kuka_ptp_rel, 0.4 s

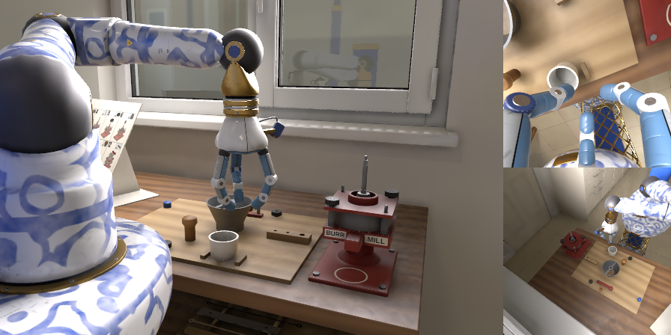R joints -52 76 -96 131 76 85 63, 387 -79 129, 1 -1 -100, -79 -62 0, 34, tips 0 -25 147, 22 13 147, -22 12 146. Torso joints 531. Camera -244 -387 352, 89 41 -23, 42 -91 0

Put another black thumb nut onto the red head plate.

PTP_REL {A1 -10.76, A2 -2.23, A3 3.42, A4 4.09, A5 1.14, A6 -4.86, A7 -32.88}
GRIP(33.8)
SET_torso({t1 -1.1})
